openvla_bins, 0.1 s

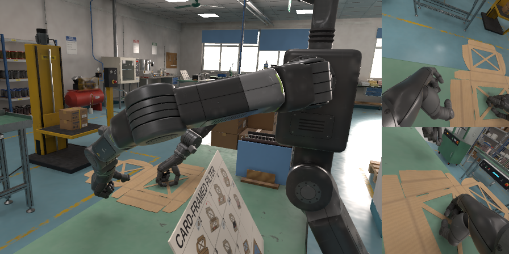R -97 251 1116, 0 100 6, -97 2 -23, 1, tips 17 34 106, 18 57 108, 7 43 72, -10 40 63, -21 39 57. L -242 193 898, 44 48 76, 87 -42 -25, 28, tips 16 -17 107, 16 -77 107, 6 -43 75, -10 -40 66, -21 -39 59. Base. Camera 502, 4 -97 -23

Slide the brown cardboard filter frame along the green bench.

131 128 123 128 130 128 0 128 128 128 128 128 128 128 128 128 128 128 127 128 128 128 128 128 128 128 128 128 75 128 128 128 128 128 128 128 128 128 128 128 128 128 128 128 128 128 128
